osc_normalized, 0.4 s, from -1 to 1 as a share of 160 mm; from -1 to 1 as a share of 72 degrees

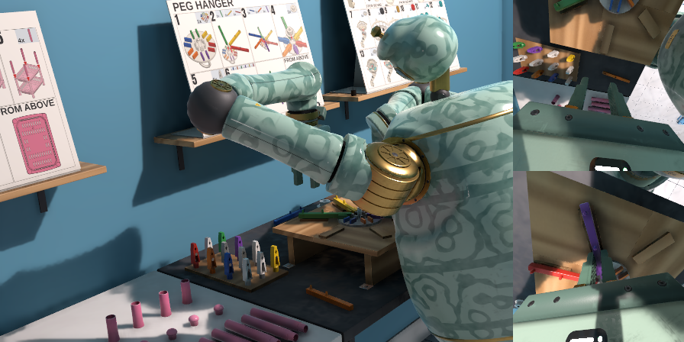R 329 -94 113, 1 1 -100, -50 87 1, 11. L 394 116 234, 1 0 -100, -100 2 -1, 36. Base. Camera -502 1168 610, 68 -69 -24, -72 -69 -9

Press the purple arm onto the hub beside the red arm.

[-0.002, 0.004, -0.001, 0.000, 0.000, 0.000, 0.09, 0.000, 0.000, 0.000, 0.000, 0.000, 0.000, 0.35, 0.000, 0.000, 0.000]
